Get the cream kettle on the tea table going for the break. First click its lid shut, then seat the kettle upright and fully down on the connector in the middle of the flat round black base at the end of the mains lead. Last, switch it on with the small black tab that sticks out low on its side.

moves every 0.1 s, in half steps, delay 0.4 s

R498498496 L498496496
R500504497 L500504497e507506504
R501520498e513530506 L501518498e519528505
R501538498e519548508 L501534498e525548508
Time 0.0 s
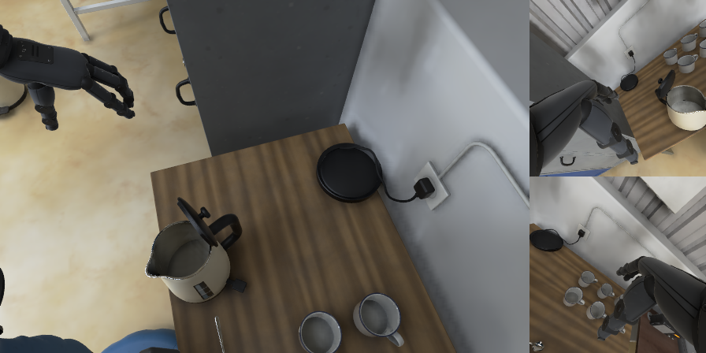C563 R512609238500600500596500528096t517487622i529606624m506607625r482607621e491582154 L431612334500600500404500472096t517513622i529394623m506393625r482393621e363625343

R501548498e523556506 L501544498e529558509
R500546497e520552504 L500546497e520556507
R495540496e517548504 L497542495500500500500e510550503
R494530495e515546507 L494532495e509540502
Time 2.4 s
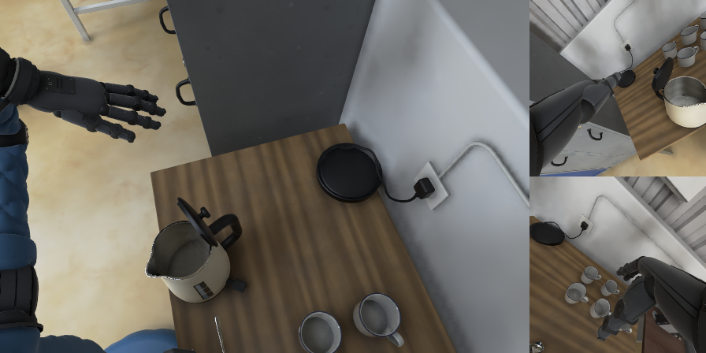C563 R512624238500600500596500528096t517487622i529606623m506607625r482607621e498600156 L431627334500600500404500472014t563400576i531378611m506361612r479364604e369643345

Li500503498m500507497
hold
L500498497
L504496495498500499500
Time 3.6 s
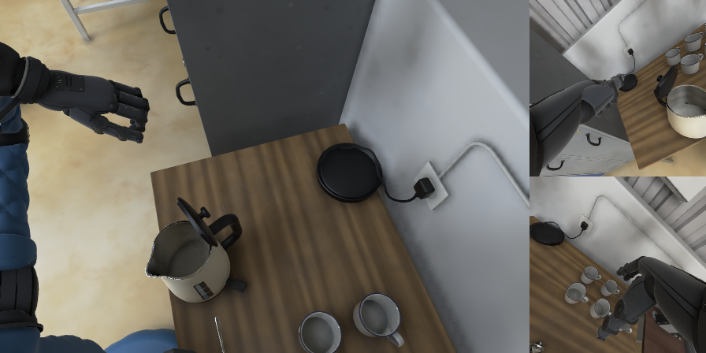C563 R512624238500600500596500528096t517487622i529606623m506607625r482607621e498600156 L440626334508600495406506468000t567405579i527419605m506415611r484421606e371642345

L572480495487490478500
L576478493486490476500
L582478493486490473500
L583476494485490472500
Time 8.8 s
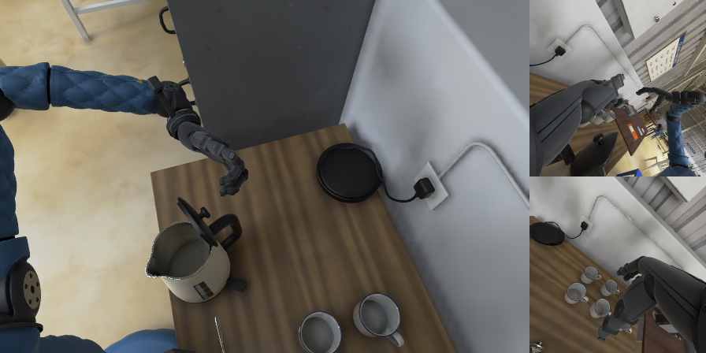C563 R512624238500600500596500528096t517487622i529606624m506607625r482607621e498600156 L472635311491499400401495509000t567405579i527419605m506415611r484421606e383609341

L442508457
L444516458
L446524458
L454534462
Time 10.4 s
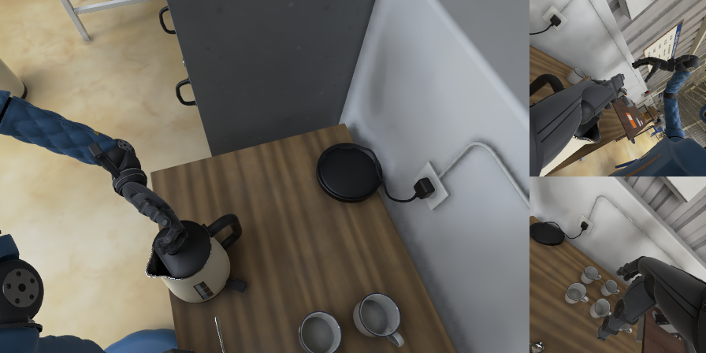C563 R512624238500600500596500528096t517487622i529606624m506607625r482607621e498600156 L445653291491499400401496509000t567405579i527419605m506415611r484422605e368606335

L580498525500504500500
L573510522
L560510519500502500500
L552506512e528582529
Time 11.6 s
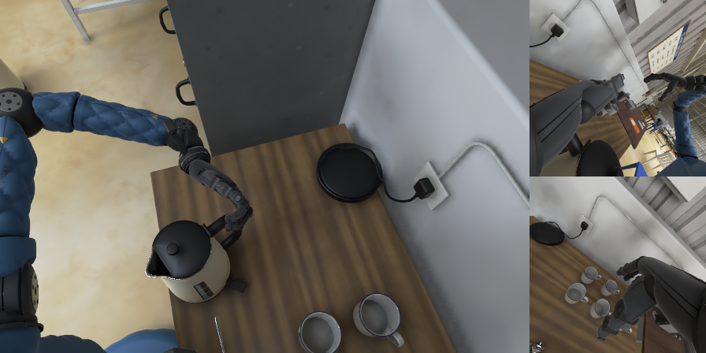C563 R512624238500600500596500528096t517487622i529606623m506607625r482607621e498600156 L477653303486499401401495514000t567405579i527419605m506415611r484421606e388627347

L533572507500506500500
L517578501500504500500
L506578499500504500500
L497572497500504500500
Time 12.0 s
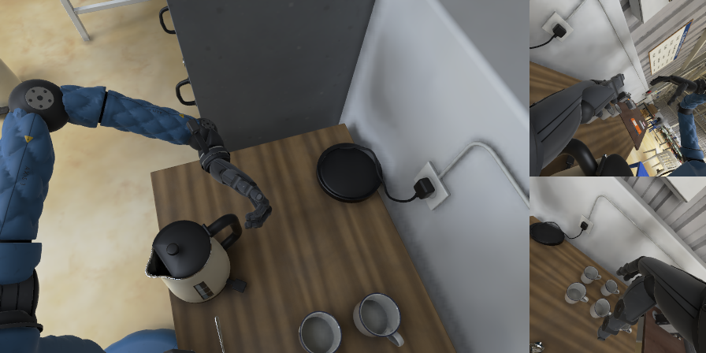C563 R512624238500600500596500528096t517487622i529606624m506607625r482607621e498600156 L488663306482499402402495518000t567405579i527419605m506415611r484421606e406623346

L484558492
L478538489
L482516493502500501500
hold
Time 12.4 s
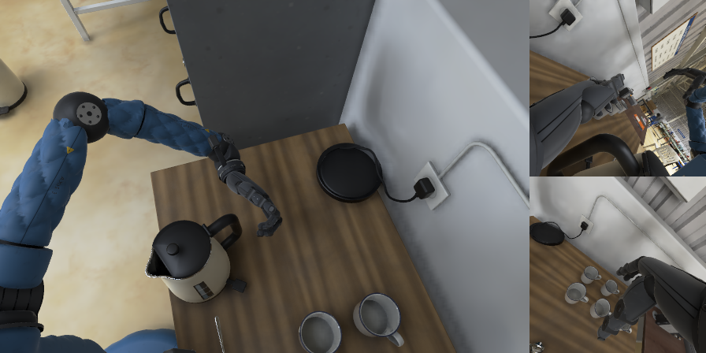C563 R512624238500600500596500528096t517487622i529606624m506607625r482607621e498600156 L489678306479498402402495521000t567405579i527419605m506415611r484421606e418631344

hold
hold
hold
L481496492
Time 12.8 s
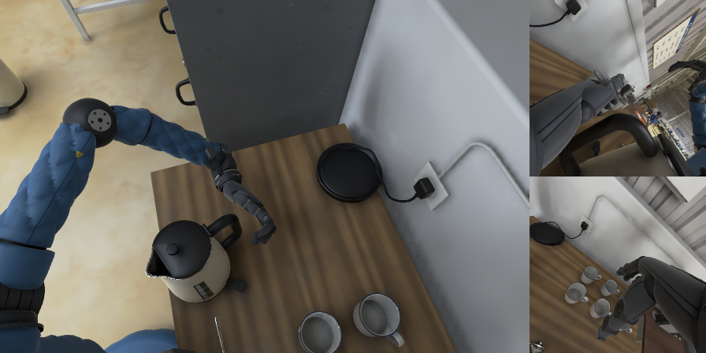C563 R512624238500600500596500528096t517487622i529606624m506607625r482607621e498600156 L486683305479499402402495521000t567405579i527419605m506415611r484421606e418634345

L463496488
L453496487
L456498487
L474498491
hold
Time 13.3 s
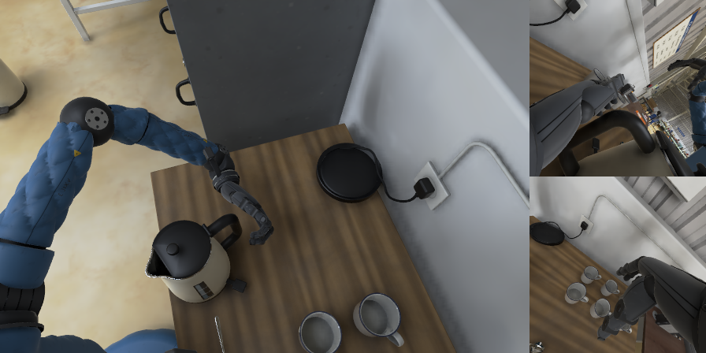C563 R512624238500600500596500528096t517487622i529606624m506607625r482607621e498600156 L483683304479499402402495521000t567405579i527419605m506415611r484421606e414633346

Lt500499500
hold
Li499506503m500506504r501506503
hold
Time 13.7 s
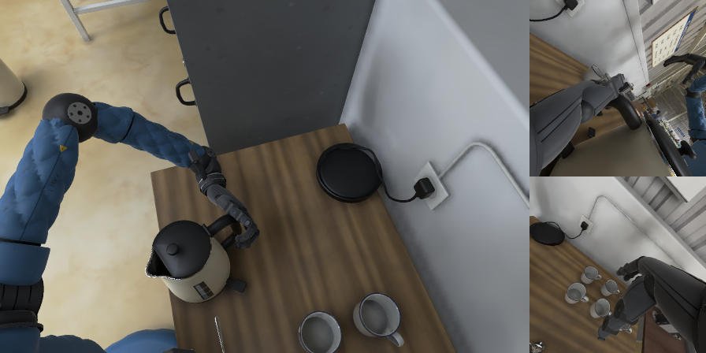C563 R512624238500600500596500528096t517487622i529606624m506607625r482607621e498600156 L477683303479499402402495521000t567405579i527419605m506415611r484421606e409632347

Li499509499m500507503r501511496
Li499511496m500512496r501511496
Li499510496m500512495r501511495
Li499510495m500511495r501510494
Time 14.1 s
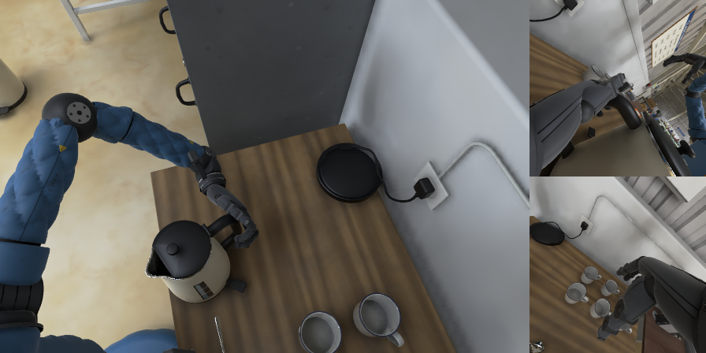C563 R512624238500600500596500528096t517487622i529606624m506607625r482607621e498600156 L477683303479499402402495521000t568405579i527424607m506420614r485426608e409632347

Li499509494m500511494r501509494
Li499509494m500510494r501509493
Li499508494m500510493r501508493
Li499507493m500509493r501507493
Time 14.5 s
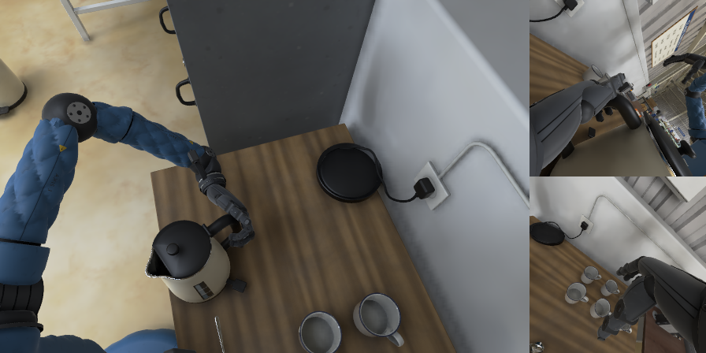C563 R512624238500600500596500528096t517487622i529606624m506607625r482607621e498600156 L477683303479499402402495521000t568405579i526436602m506433610r486439602e409632347

Li500507493m500508492r500507492
Li500506493m500507492r500506492
Li500506492m500507492r500505492
Li499506500m500507500r501506500
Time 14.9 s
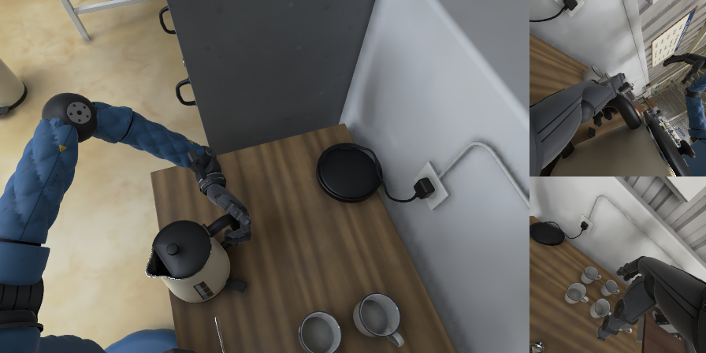C563 R512624238500600500596500528096t517487622i529606624m506607625r482607621e498600156 L477683303479499402402495521000t568405579i525448593m506447600r487451591e409632347

Li500504492m500505491r500504492
Li500504492m500505491r500504492
Li500504492m500505491r500503493
Li500503492m500504491r500503499
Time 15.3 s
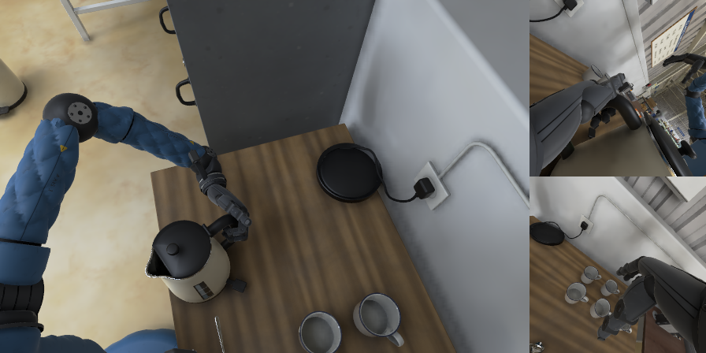C563 R512624238500600500596500528096t517487622i529606623m506607625r482607621e498600156 L477683303479499402402495521000t568405579i524454586m506455593r487456585e409632347

Li500503492m500503491
Lt498499500i500502492m500503491
Li500502492m500502491
hold
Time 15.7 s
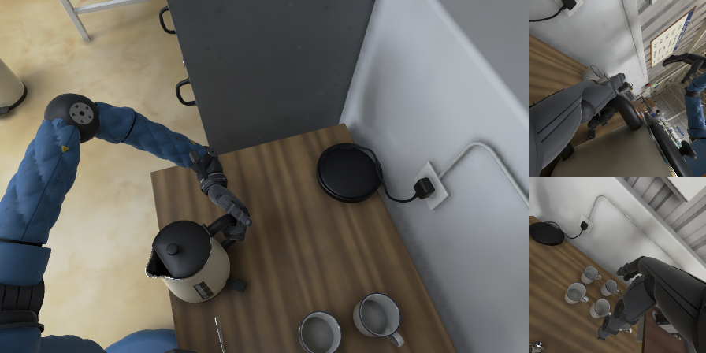C563 R512624238500600500596500528096t517487622i529606624m506607625r482607621e498600156 L477683303478499402403496522000t568405579i524460576m506461580r487459580e410633347

Li500500493m500500493
Li500501492m500500492r500501498
Li500501492m500500492r500502496
Li500501492m500499493r500502495
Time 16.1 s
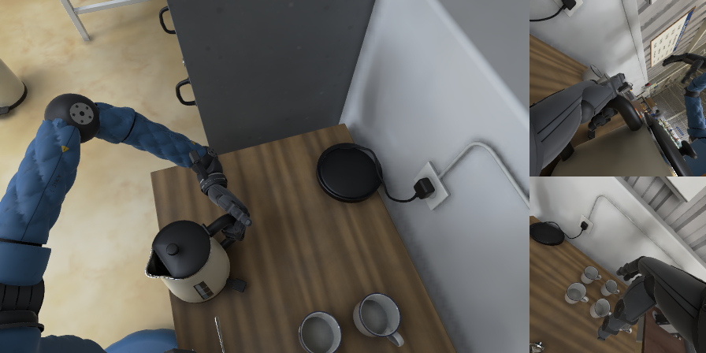C563 R512624238500600500596500528096t517487622i529606624m506607625r482607621e498600156 L477683303478499402403496522000t568405579i524462572m506463571r487460580e410633347

L494494498499500502500m500498495
L497482497491500505500m500497497r500501497
L501466496481500510500
L505450494478500510500
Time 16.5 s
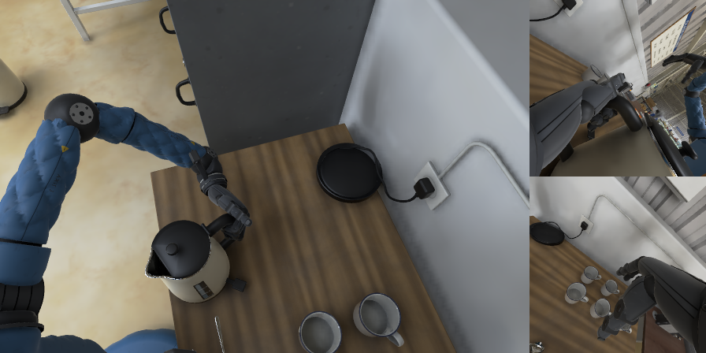C563 R512624238500600500596500528096t517487622i529606624m506607625r482607621e498600156 L477683303478499402402496522000t568405579i524464569m506463565r487462576e410633347

L507438495481500510500i500495501m500495503
L502426494488500508500i500494502m500494503
L499418492
L499442494498500506500i500495501m500494503
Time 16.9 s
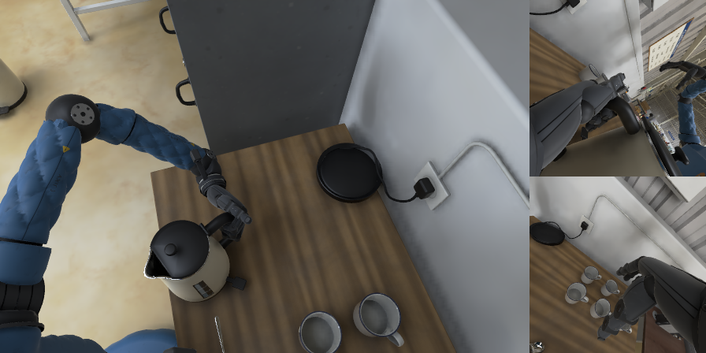C563 R512624238500600500596500528096t517487622i529606624m506607625r482607621e498600156 L477679303479486403403494522000t568405579i524466568m506463562r487462574e409633347

L498474496m500494502
hold
hold
L498488496495500509500
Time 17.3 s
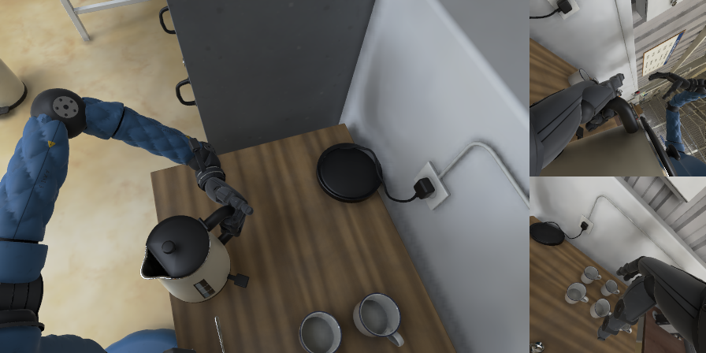C563 R512624237500600500596500528096t517487622i529606624m506607625r482607621e498600156 L478666302479482404403495523000t566404579i524461575m506460567r487461574e404629347

L498488493494500510500
L498490493
Le518492497
Le526482493
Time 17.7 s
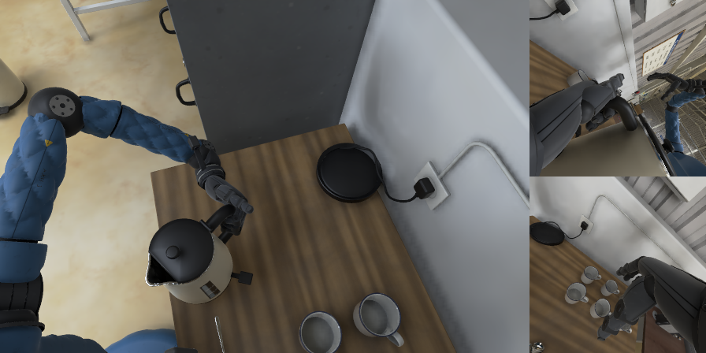C563 R512624238500600500596500528096t517487622i529606624m506607625r482607621e498600156 L478666303479482404403494523000t566404579i524461576m506460568r487461575e404629347

L499488502495496509500e526474491
L497486516495484509500e504478495
L497482531496470507500e461494504
L494484539495464506500e437508507
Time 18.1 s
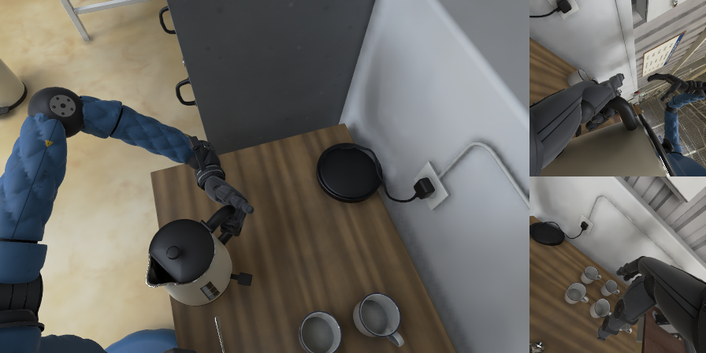C563 R512624238500600500596500528096t517487622i529606624m506607625r482607621e498600156 L478666302479481404403493523000t566404579i524461576m506460568r487461575e405628347

L496482539495462506500e435518506
L498482537493462505500e438520503
L497480534493464505500e449512499
L499480533493464505500e460496495
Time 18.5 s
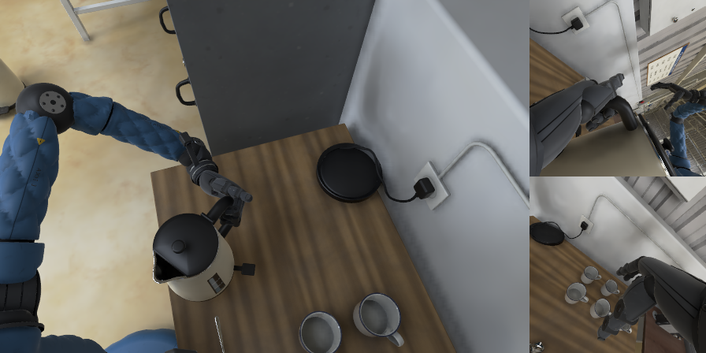C563 R512624238500600500596500528096t517487622i529606624m506607625r482607621e498600156 L478665309497480402400493504000t566404579i524461576m506460568r487461575e397626347

L497478534492464504500e477486494
L497480534493464502500e485478493
L499478533493464502500e491478492
L500480531492464504500e491482492
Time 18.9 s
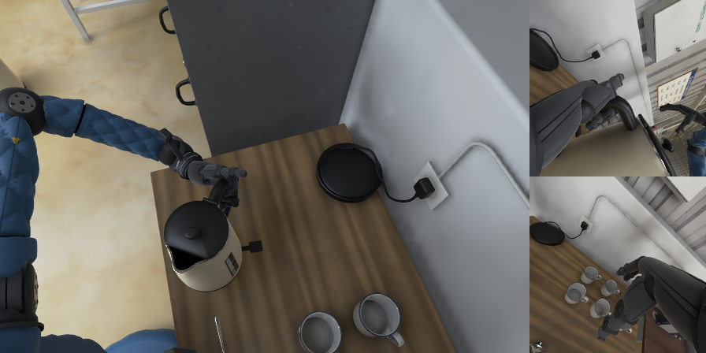C563 R512624238500600500596500528096t517487622i529606624m506607625r482607621e498600156 L479664318524479405403493477000t566404579i524461576m506460568r487461575e384628347

L503482531492462504500e492490494
L506482531493462502500e495498496
L507482529493464502500e497502497
L510484529493464502500e498510499
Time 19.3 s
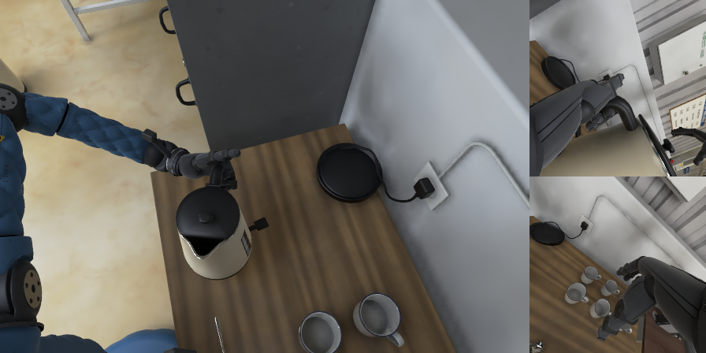C563 R512624238500600500596500528096t517487622i529606624m506607625r482607621e498600156 L480663326549478415413494451000t566404579i524461576m506460568r487461575e380623345

L512486526492462501500e499516502
L514488524492462501500e502524504
L515486523492464501500e503530505
L518486523493464499500e505538507
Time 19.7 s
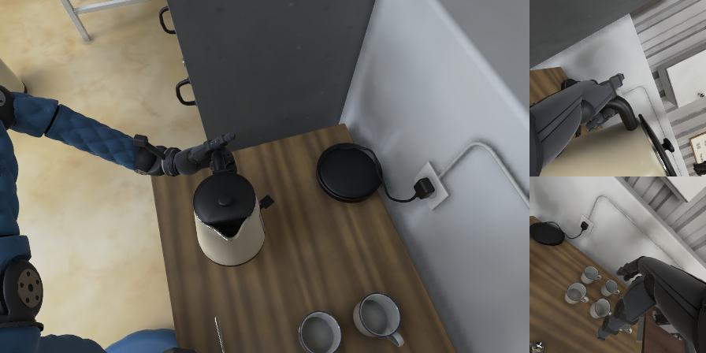C563 R512624238500600500596500528096t517487622i529606624m506607625r482607621e498600156 L482662335570479432430494429000t566404579i524461576m506460568r487461575e377621344

L522486521493464499500e508548506
L523488519493464499500e509560508
L524486518493462499500e511576509
Re502504504 L526484516494462498500e512596510
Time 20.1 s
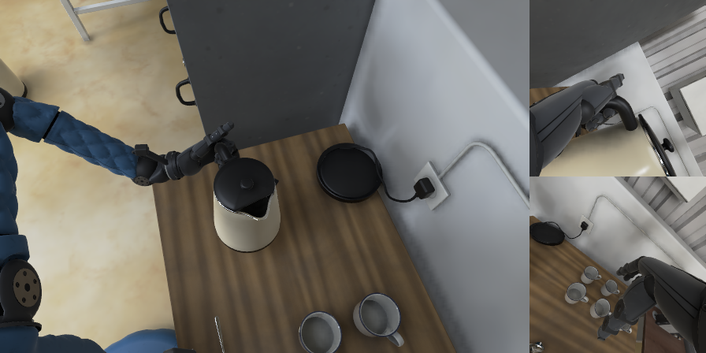C563 R512624238500600500596500528096t517487622i529606623m506607625r482607621e498599156 L487662343588479457455495411000t566404579i524461576m506460568r487461575e376625345

L528484516495464496500e520622507
L535488514494464498500e531640494
L536484522494456495500e540666484
L534484518495460493500e561652473
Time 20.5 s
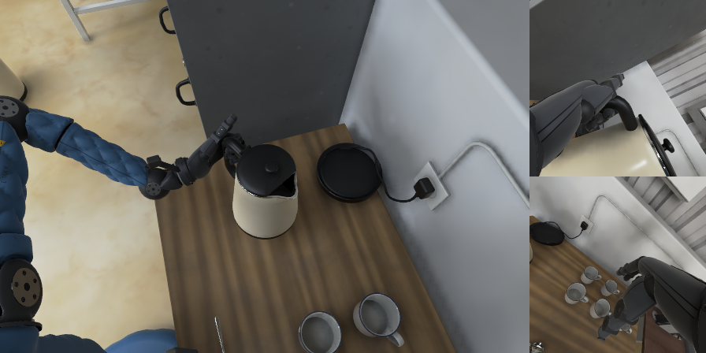C563 R511624238500600500596500528096t517487622i529606623m506607625r482607621e498599156 L493662348596480482481495402000t566404579i524461576m506459568r487461575e376639347

L542476509498464493500e582628467
L547482506495464493500e597612459
L551484504495464493500e607590453
L553480502496464492500e615572450
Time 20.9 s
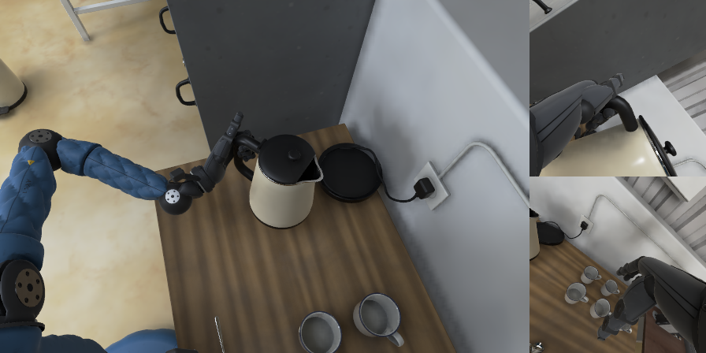C563 R512624238500600500596500528096t517487622i529606623m506607625r482607621e498600156 L500663353598481506506496400000t566404579i524461576m506460568r487461575e383666345

L556480502498464490500e619556445
L561484502498464490500e621538439
L562484500499464492500e625520435
L565486497499464492500e626504430
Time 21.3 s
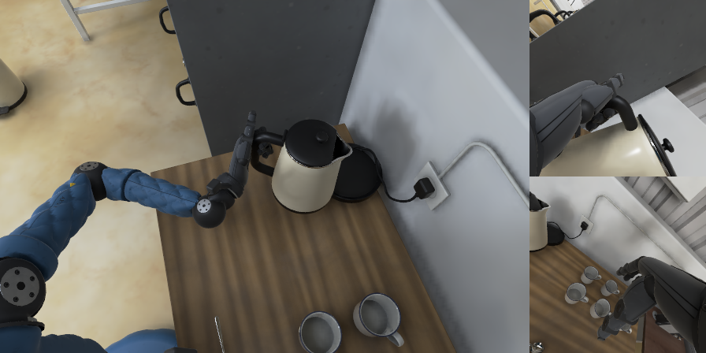C563 R512624238500600500596500528096t517487622i529606623m506607625r482607621e498600156 L511663356593482533533496406000t566404579i524461576m506459568r487461575e404686336

L565490497499466492500e623490428
L558500496501470490500e606480429
L544512497501476490500e584478437
L521522497499488492500e549490457
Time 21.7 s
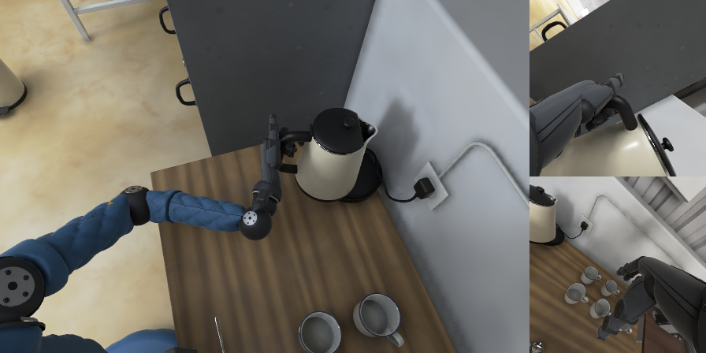C563 R512624238500600500596500528096t517487622i529606623m506607625r482607621e498600156 L525664358580482557558497418000t566404579i524461576m506459568r487461575e429691323

L504520495e521500478
L495506496e511502491
Le509496495
R497496495
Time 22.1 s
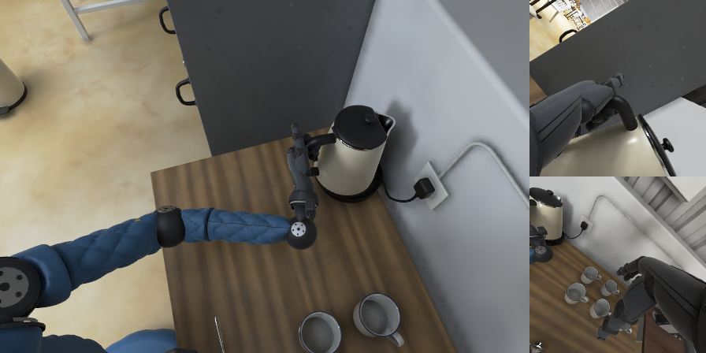C563 R512624238500600500596500528096t517487622i529606623m506607625r482607621e498600156 L535670359569481570571497430000t566404579i524461576m506459568r487461575e445688312

hold
hold
L497486497502500488500
L497482497
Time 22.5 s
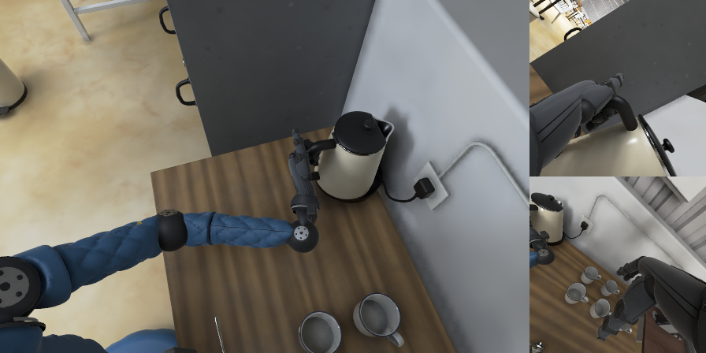C563 R512624238500600500596500528096t517487622i529606623m506607625r482607621e498600156 L535672359569481570571497429000t566404579i524461576m506459568r487461575e445689311

L495478496
L495478496
hold
L497484497500500487500
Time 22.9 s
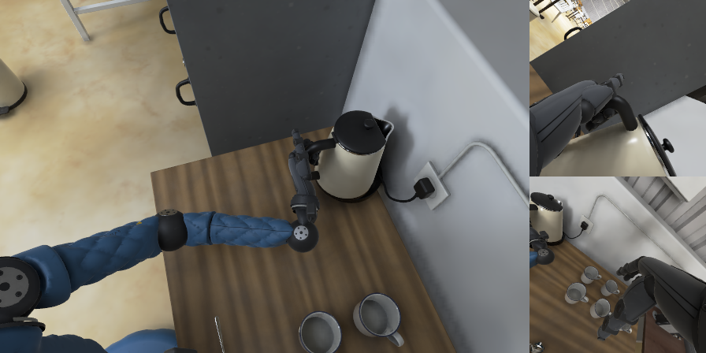C563 R512624238500600500596500528096t517487622i529606623m506607625r482607621e498600156 L535672359569480570571497429000t566404579i524461576m506459568r487461575e445689311

hold
hold
L501488498503500490500
L509494502507500488500
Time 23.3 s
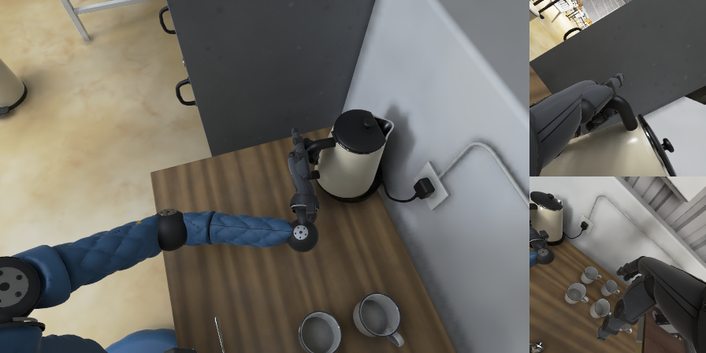C563 R512624238500600500596500528096t517487622i529606623m506607625r482607621e498600156 L534672359568479570571496429000t566404579i524461576m506459568r487461575e445689311

L515496507506500487500
L517492511
L515486510
L508484509
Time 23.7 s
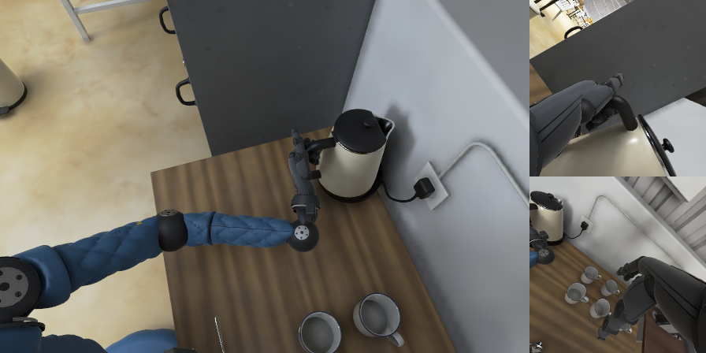C563 R512624238500600500596500528096t517487622i529606623m506607625r482607621e498600156 L536673359568476569570497429000t566404579i524461576m506459568r487461575e446689310

L503488505
L502494501
L500496497502500488500
L497496497
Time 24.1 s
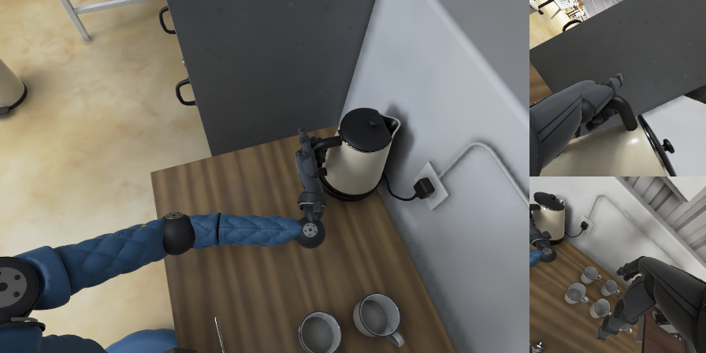C563 R512624238500600500596500528096t517487622i529606623m506607625r482607621e498600156 L539674362568475569571496429000t566404579i524461576m506459568r487461575e449686308

L496494499501498493500
L496492499498500499500
L496490499498500499500
hold
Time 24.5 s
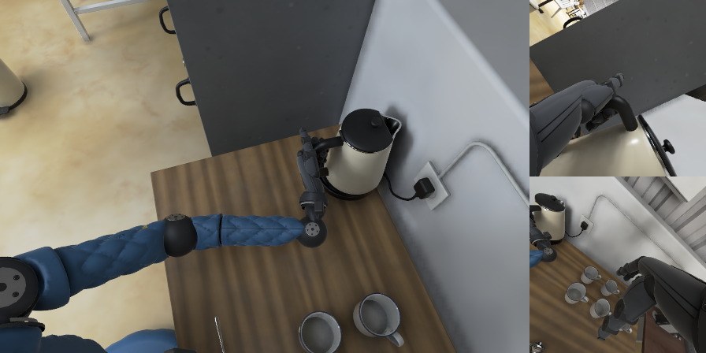C563 R512624238500600500596500528096t517487622i529606623m506607625r482607621e498600156 L540676362568475569570496429000t566404579i524461576m506459568r487461575e450686307

hold
Li500498497m500501494
Lm500500493
L497482495504500493500i500497498m500500493
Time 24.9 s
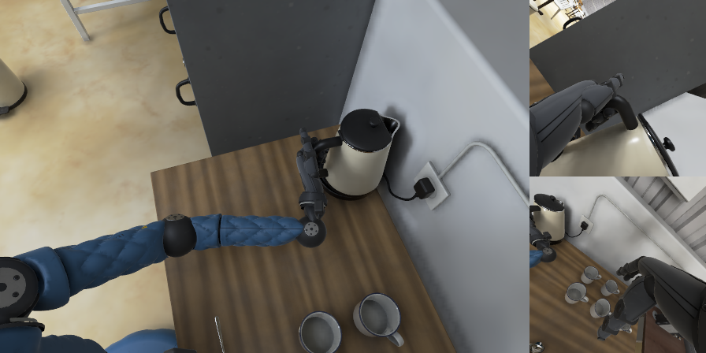C563 R512624238500600500596500528096t517487622i529606623m506607625r482607621e498600156 L539676363568477569571496429000t566404579i524460576m506459568r487462574e450687307

L498472493505500488500m500499493
L496466492507500488500i500496499e510486501
L495464491510500488500e509486502
L496468492510500488500e509486495
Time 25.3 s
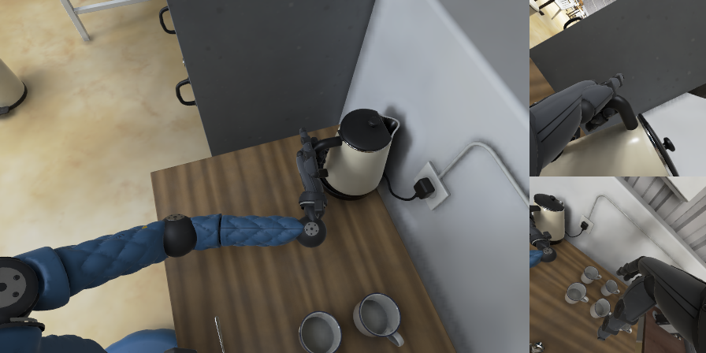C563 R512624238500600500596500528096t517487622i529606623m506607625r482607621e498600156 L539676362568477569571496429000t566404579i524460576m506461565r487462574e450687307

L498478493508500491500
L497482495506500490500
L495484496505500488500
hold
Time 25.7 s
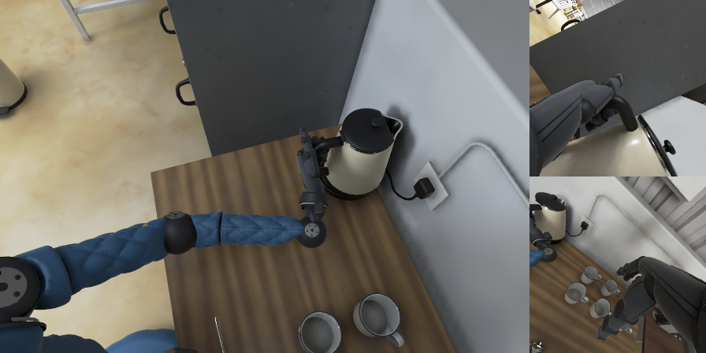C563 R512624238500600500596500528096t517487622i529606623m506607625r482607621e498600156 L539673361568472568570499429000t566404579i524461576m506461564r487462574e450686309

L496482499503500490500
L494482501
hold
L494482501
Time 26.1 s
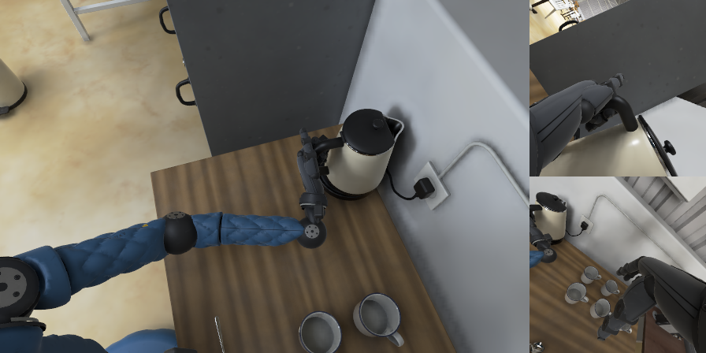C563 R512624238500600500596500528096t517487622i529606623m506607625r482607621e498600156 L539673361568470567570501429000t566404579i524461576m506461564r487462574e450686308

L496482502
hold
hold
hold
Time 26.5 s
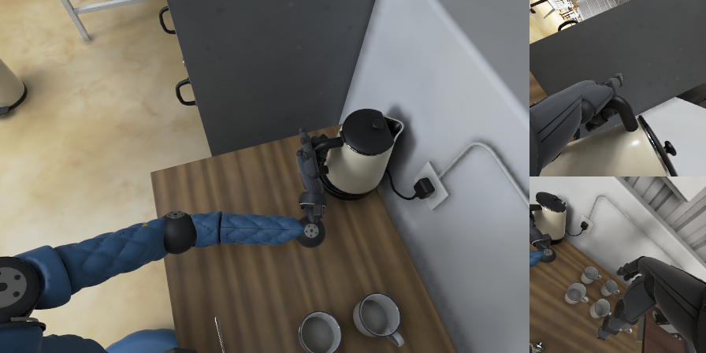C563 R512624238500600500596500528096t517487622i529606623m506607625r482607621e498600156 L539673361568470567570501429000t566404579i524461576m506461564r487462574e449686309

hold
L494484501
L493484502
L492482504502498491500
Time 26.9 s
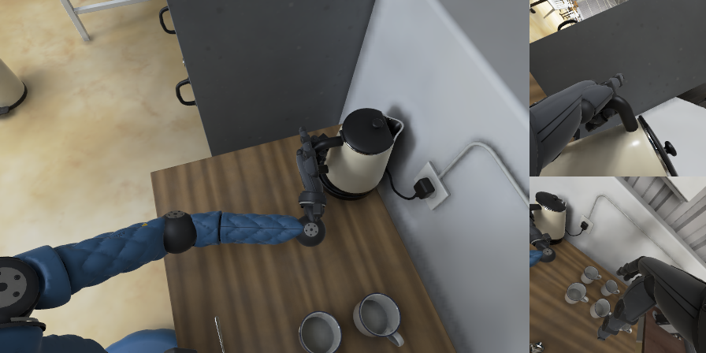C563 R512624238500600500596500528096t517487622i529606623m506607625r482607621e498600156 L539673362568470567570501429000t566404579i524461576m506461564r487462574e449686309

L493482502
L493482502501500493500m500498502
L492484504m500496503
L493484505m500495503
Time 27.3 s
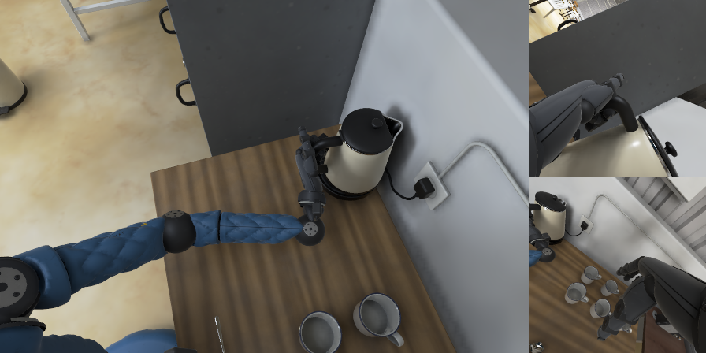C563 R512624238500600500596500528096t517487622i529606623m506607625r482607621e498600156 L539673363568470567570502429000t566404579i524461575m506461563r487462574e449686309

L495484503501498493500m500495501
L494484501
Lm500496499
hold
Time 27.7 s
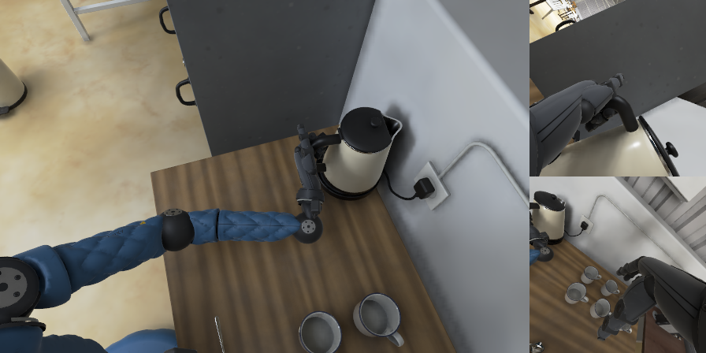C563 R512624238500600500596500528096t517487622i529606623m506607625r482607621e498600156 L538673364569471566570502429000t566404579i524460576m506460566r487462574e448686310

hold
L494486501
L495488503
L493490505
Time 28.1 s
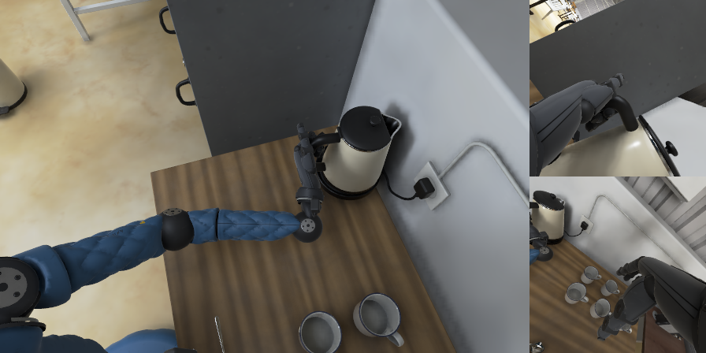C563 R512624238500600500596500528096t517487622i529606623m506607625r482607621e498600156 L538673364569471567570503429000t566404579i524460576m506460566r487462574e448686311

L493490505
L495492503
L494492501
hold
